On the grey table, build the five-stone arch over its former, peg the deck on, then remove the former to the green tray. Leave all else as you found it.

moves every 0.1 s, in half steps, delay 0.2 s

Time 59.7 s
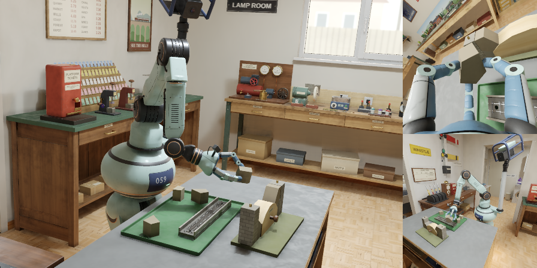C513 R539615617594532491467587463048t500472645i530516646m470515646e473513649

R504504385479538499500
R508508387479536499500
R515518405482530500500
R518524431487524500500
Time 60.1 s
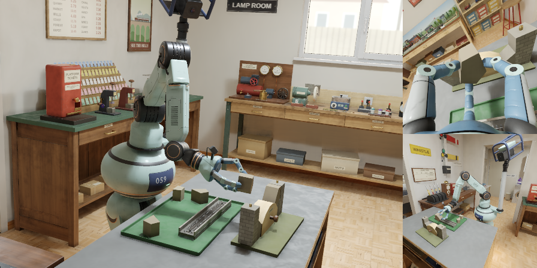C513 R538614594589527463459582460048t500473645i531516646m470515646e475517646

R515520459493516501500i479491493
R509510485
R504504499498502501500
R503502500
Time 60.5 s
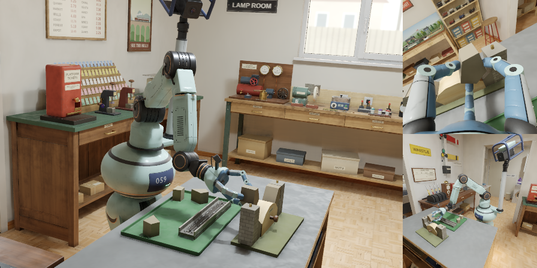C513 R541618574579521442450577460048t500473645i531516646m470516646e480525642

hold
hold
hold
hold
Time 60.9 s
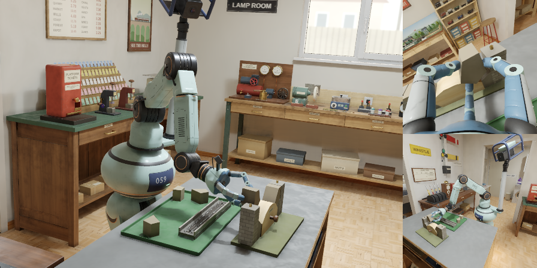C513 R541618573578521441449576460048t500473645i531516646m470516646e480525642

R501516494501500494500
R500532487502500490500i478492493
R497534484504498492500
R495526488503498495500
R496522493502500496500
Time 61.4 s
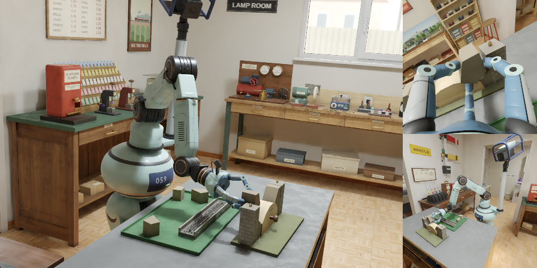C513 R541622572579519441452579461048t500473645i531516646m470516646e481529639

R498516494t500506498i484494495m515494495
R499510496t500502500i494498499m505498499
Rt500499500i501500500m499501500
Rt500497500i503501500m498502500
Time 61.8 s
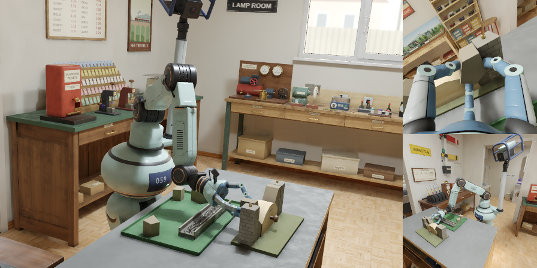C513 R541627570580518442454581462048t500473645i530517646m470516646e481535636

Rt500495500i504502500m496503500
Rt500481501i512507500m488508500
Ri510506500
Rt500487501i506504500m494505500
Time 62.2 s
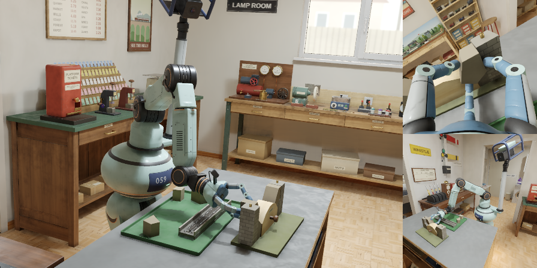C513 R541627570580518442454580462055t500470645i533518647m467518646e481535635

hold
R497500503
R482498507
R468490508t500499500
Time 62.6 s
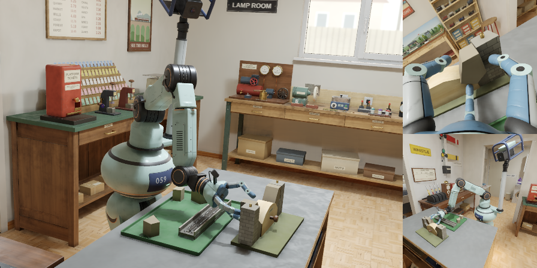C513 R541627570580518442454580462080t500453646i542524647m458524646e481535635

R468468493
R477452475
R491454471
R504470476
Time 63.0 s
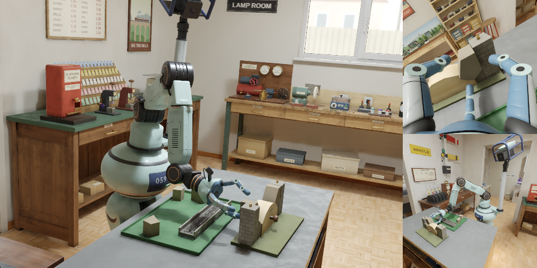C513 R535624570580518442454581462080t500452646i542524647m458524646e477532636

R516484482
R523496487
R518500490
R511500494m501499500
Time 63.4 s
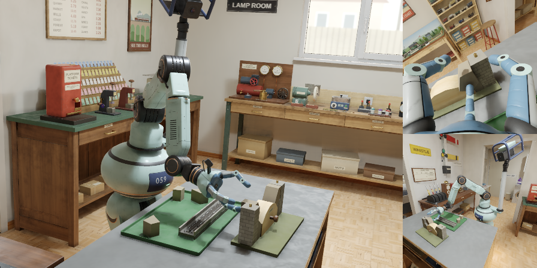C513 R536617565580518442454580462081t500452646i542524647m458525646e475528638

R506500498
Rm501499501
hold
hold
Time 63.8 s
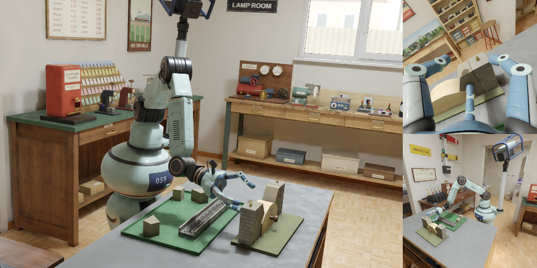C513 R538617563580518442454580462080t500452646i542524647m458525646e477529638

Rm500499500
hold
R487496506
R467490517t500501500i499500500m501498500
R454482520503494500500t500505500i496498500m505497500
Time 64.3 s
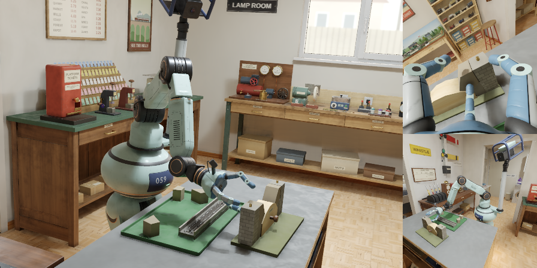C513 R538617563580518442454580462080t500452646i542524647m458524647e477529638

R454476517510486502500m505498500
R454474510514480507500t500505500i496498500m505498500
R451478504515476511500t500504500i496498500m504498500
R446484501516474516500t500504500i495497499m506497499
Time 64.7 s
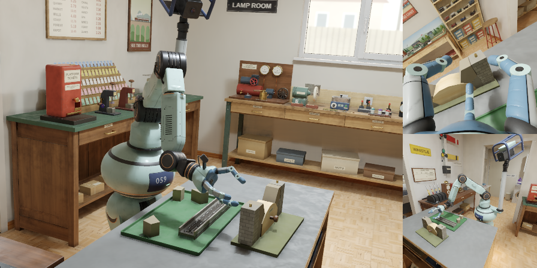C513 R530614567582520447455581463073t500456646i539523647m462522647e471523639

R445488499514474520500t500501500i499499499m501499499
R446490498512474527500t500506499i492496498m508496498
R451494497510476531500t500500501i500500501m499501500
R452498495508478535500t500500501
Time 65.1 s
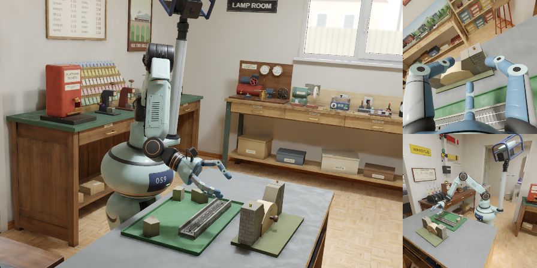C513 R519610568587534465453580463063t500460646i535520646m467519646e460518640

R452498495506480539500t500498501m496502501
R452500495504482543500t500499500i501501500
R452502495501484546500
R454504494500488547500
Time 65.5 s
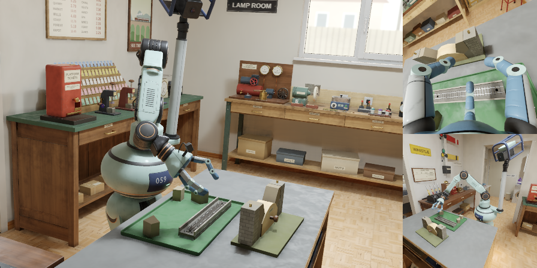C513 R508610568579558482440569458063t500460647i534520647m466520646e456514643

R455508496498488548500
R458510496498490548500
R458510496497490549500
R458512496494492549500
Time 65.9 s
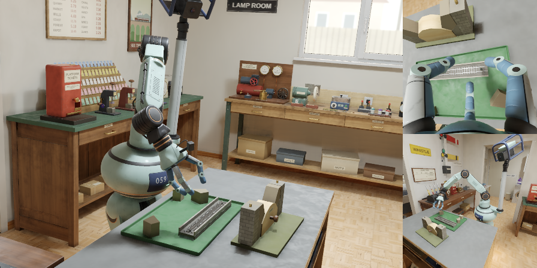C513 R497612567557582489425545452064t500460647i534520647m465520647e456511645

R461516496491492549500
R461518496490492547500
R462520498490490547500
R463524497490490545500
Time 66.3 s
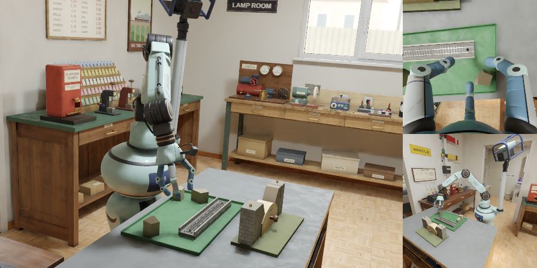C513 R486615566525596487417514446064t500460647i534520647m465520647e460510648

R466528497489488543500
R467532498489486540500
R472538500488486539500
R480542501490484532500
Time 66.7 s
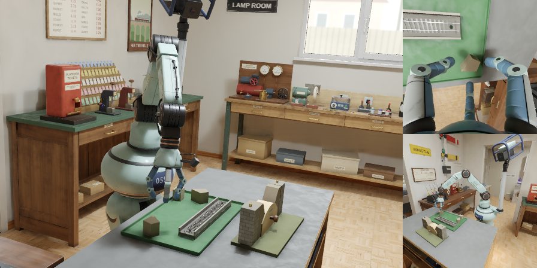C513 R476620564494598479422483440064t500460647i534520647m465520647e465511648

R487540500492484525500
R493532504496490517500
R497518503499494508500
hold
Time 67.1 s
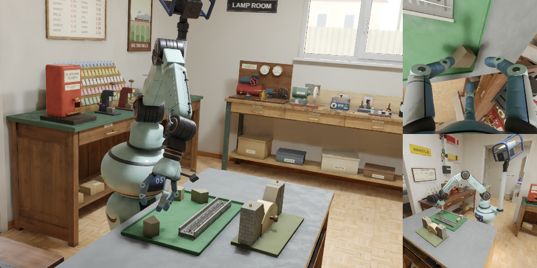C513 R471628563474592470436461434064t500460647i534520647m465520647e469514646

hold
R501504502
R498520501
R496536501498498501500
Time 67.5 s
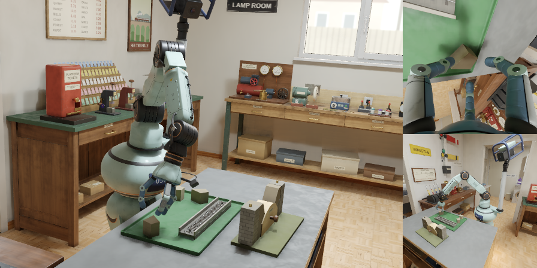C513 R470630563472591469439458433064t500460647i534520647m465520647e470515645

R494542502
R497536503t500507500i495497500m505497500
R498532501500498500500t500513500i490494500m510494500
R500526500t500513500i490494500m510494500
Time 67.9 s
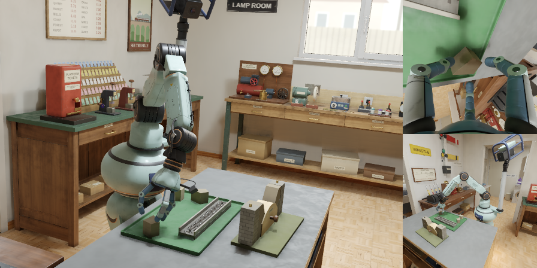C513 R469636564472590468440457432064t500460647i534520647m465520647e471518643

R500516500t500513500i490494500m510494500
Rt500506500i502501500m501500500
Rt500501499i497498499m503499499
Rt500503498i492495497m508496497
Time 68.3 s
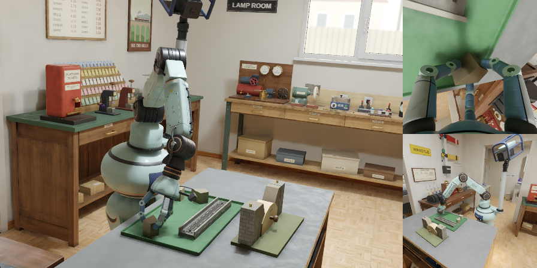C513 R469642564472590468441457432044t500474647i528516647m473515647e471521641

Rt500508496i484491494m515492494
Rt500513494i479488491m520489491
Ri480490492
hold
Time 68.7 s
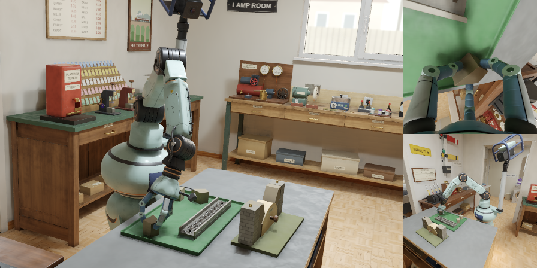C513 R469642564472590468441457432039t500478646i527514647m474514646e471521641

Rt500510496
Ri480492492
R500496500
R500476500
R503456503501496504500
R513452513509480514500
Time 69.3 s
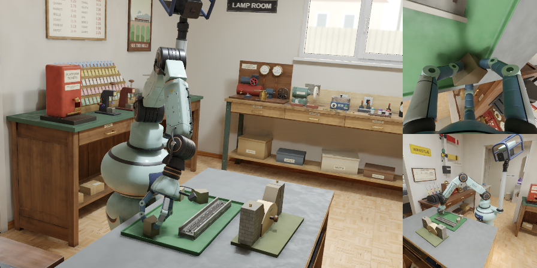C513 R469641564472590468441457432038t500478645i527513646m474513646e471521641

R529454523515464524500
R546462534519456529500
R556472542523452531500i480493492m520492492
R561480548525452531500
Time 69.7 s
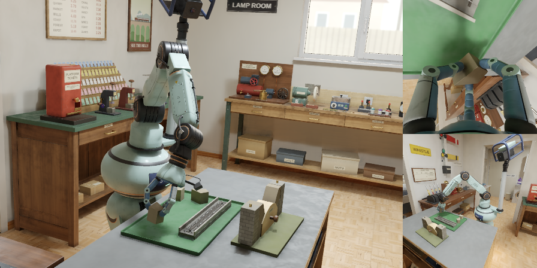C513 R473631567467589468460456420038t500478645i526513646m474513646e473516646

R563484551525452531500
R563488551525452531500
R563490551525454531500
R566492552527454530500
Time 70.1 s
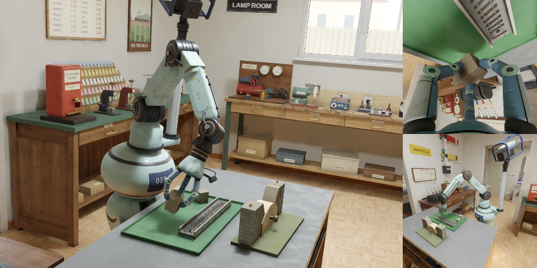C513 R487626578457585470502468405038t500479645i527513646m474514646e481514652

R567494553526454528500
R567496553524454529500
R567496556524454532500i479494492m521492492
R568498558525454534500
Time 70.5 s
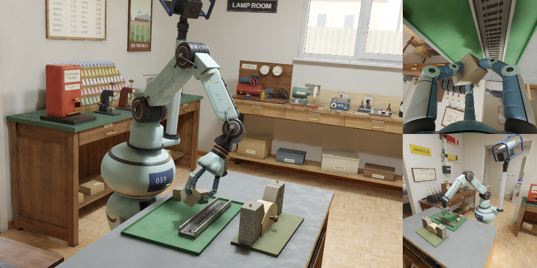C513 R499625588450581470536488408038t500479645i527513646m474514646e490515658

R570500556525456534500
R570502556525456534500
R571504558524456535500
R573506559522456536500
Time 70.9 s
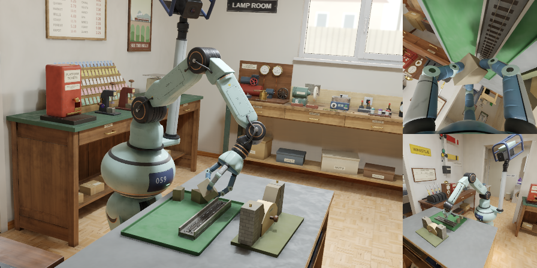C513 R516624602441573465568521430038t500479645i526514646m474514646e502519664

R573508559522458536500
R574508561523458538500
R575510563522458539500
R578514566522460542500
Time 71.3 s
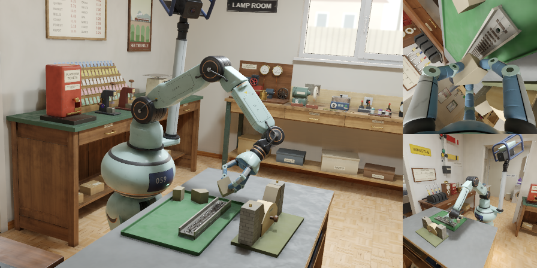C513 R532625615435562456576552461038t500479645i526514646m474514646e514527672

R578518566522462542500
R579522567522464542500
R580526569521466545500t500508497i479494492m521492492
R576534564520470543500
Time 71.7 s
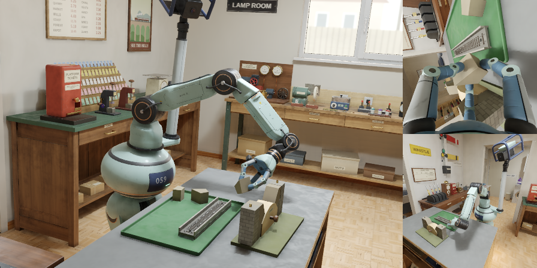C513 R549628630432550445562578494038t500479645i526514646m474514646e526539682

R567540556518474540500
R547540539514482533500
R525534521511492522500
R511522507506496513500t500507497i479494492m522492491
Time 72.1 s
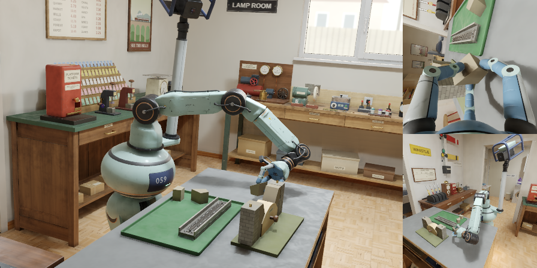C513 R565635643431537437534593517038t500480645i526514646m473514647e536561693

R503510500
hold
R500500500500500500500
hold
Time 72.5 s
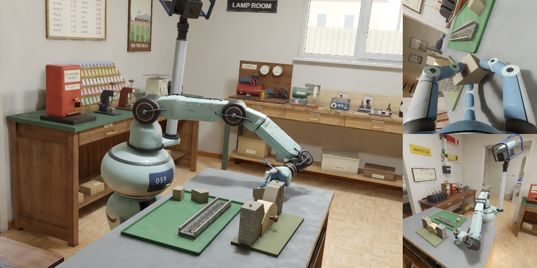C513 R567639645430533437525594522038t500480645i526514646m473514647e538573695

hold
R495506497502500496500m522493491
R491512495505500493500
R491514495508500491500t500506497
R492514496507500489500i478495492
R494512499
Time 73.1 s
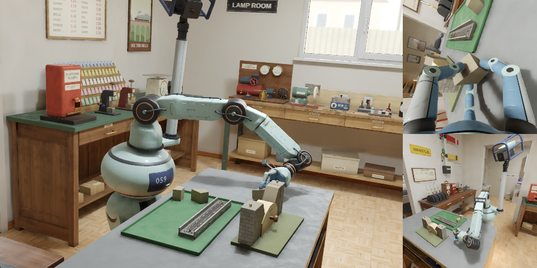C513 R566640644431536438527593523038t500480645i526514646m474515647e537571695

R497512500503500497500t500505498i484495494m517494493
R502508499t500502500i494498499m506498499
R502504499t500499500i501500500m499500500
R500502500t500497500i503502500m498502500
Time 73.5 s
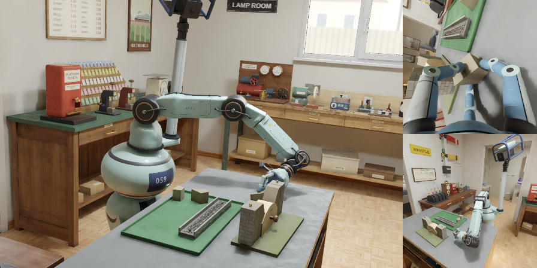C513 R565643644433541439532591527038t500480645i526515646m473515647e537568694

Rt500495500i504503500m496503500
Rt500481501i511507500m490507500
Ri508505500
Rt500488501i504503500m496502500
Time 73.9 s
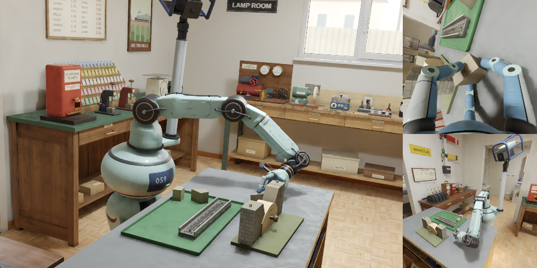C513 R565644644433542439532591527044t500477645i529516647m471516647e537568693

hold
R503498503
R516494516
R530490527
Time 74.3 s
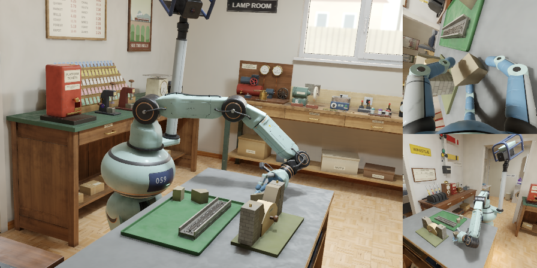C513 R565644644433542439532591527066t500460646i536521647m464521647e537568693

R538488533
R535482533
R518458519
R501432504502500499500t500499500
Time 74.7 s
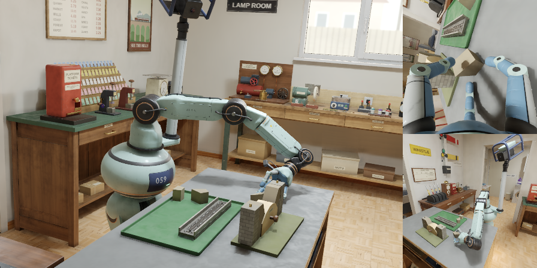C513 R571642649433542439532591527065t500460646i535521647m464520647e538573697

R475428492517508499500
R449440485534518498500
R434454487546524496500
R427462493553528492500
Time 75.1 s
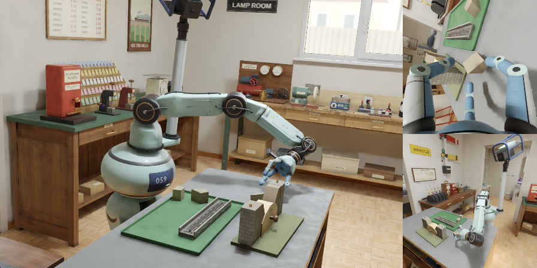C513 R571630651432545443533589531065t500460646i535521647m464520647e537562697

R428470500558532488500
R434478508555532485500
R442484514554532481500
R450488518553532479500
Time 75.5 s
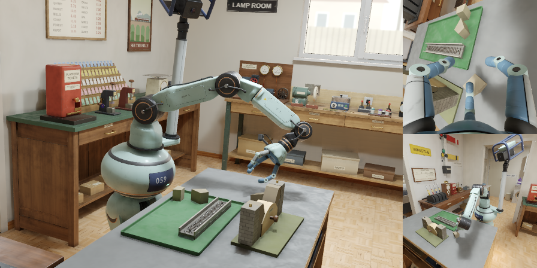C513 R555622650427565478546571554066t500460646i535521647m464520647e527541685

R461494519551534476500
R471498521550536472500
R481500518545538470500
R491504515541540468500
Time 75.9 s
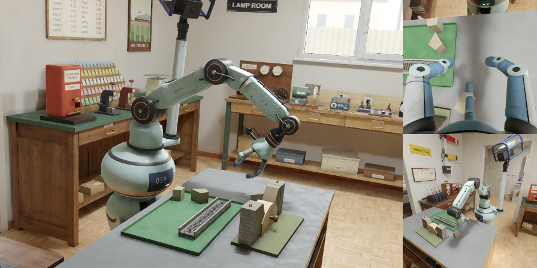C513 R545620656438575522568538562066t500460646i535521647m464520647e516528675

R502508506539542468500
R509510498536544468500
R513514487532548466500
R518516478529550466500
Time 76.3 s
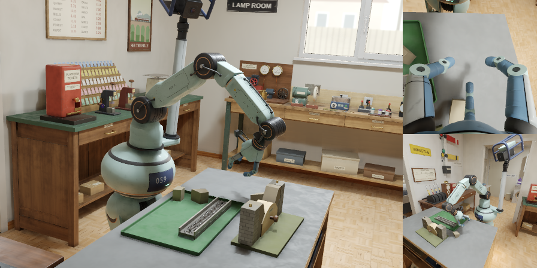C513 R543620660467574559589502546066t500459646i535521647m464520647e507524665

R519520463524552467500
R519526451520554468500
R516530438517556470500
R513536427514558473500
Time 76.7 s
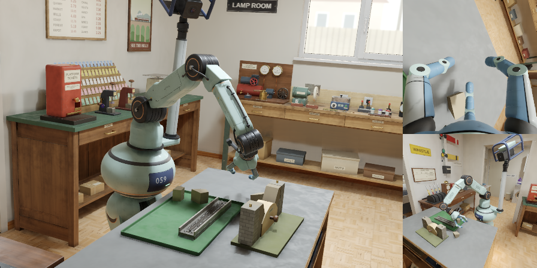C513 R548623656509562578596473510066t500459646i535521647m464520647e499526654

R505544418509558477500
R498552416507556481500
R494556440507538489500
R496554467505522496500
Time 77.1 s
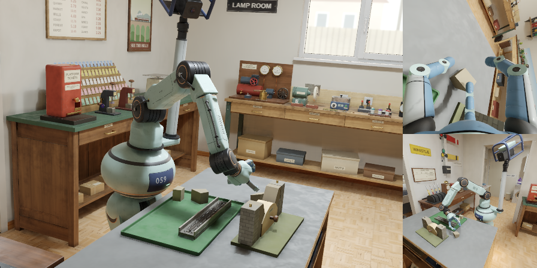C513 R552630641552547571584455468066t500459646i535521647m464520647e491533643

R499538486
R500518497
R500508500
hold
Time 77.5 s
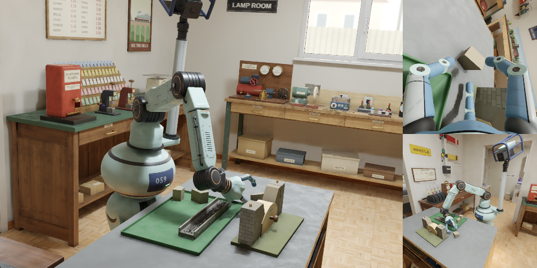C513 R552640632567542561574453451066t500460646i535521647m464520647e489542636

hold
R513506513
R526512525501500502500
R529514525
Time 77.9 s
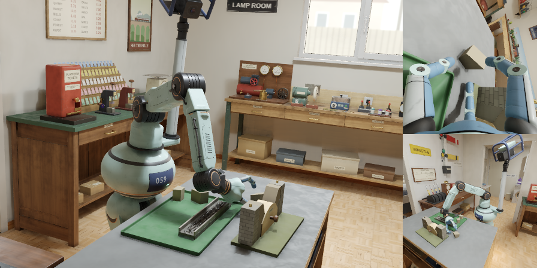C513 R552641632567542561574453451066t500460646i535521647m464520647e489542636

R523512522t500506500i495497499m506497499
R521508519500502500500t500512500i489494499m511494499
R520508517i490494500m511494500
R512504511t500512500i490494500m510494500
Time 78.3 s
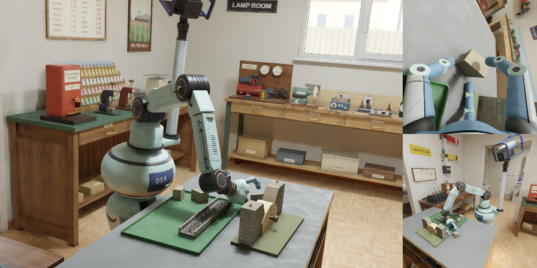C513 R558643637567542561574454451064t500460646i535520647m465520647e493544638

Rt500501500m501500500
Rt500505498i496497498m506495497
Rt500509496i491495495m514490493
Rt500514494i487493493m518487491
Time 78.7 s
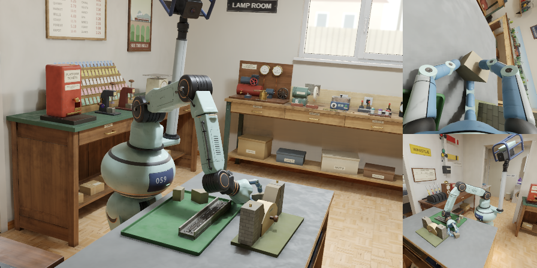C513 R560644639567542561574454450043t500470647i523513646m473517648e495544639

Ri489494495
R500500500
hold
hold
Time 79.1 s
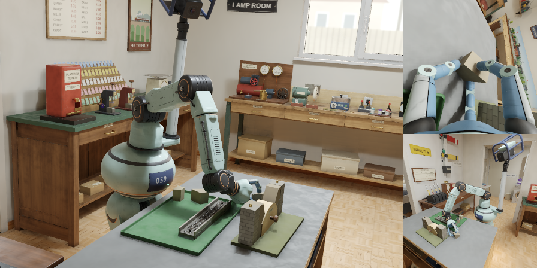C513 R560644639567542561574454450039t500471646i520512645m474516646e495544639

R500476500
R497450497501504502500
R488428479506522501500i491497496m516486492
R477420459511542501500
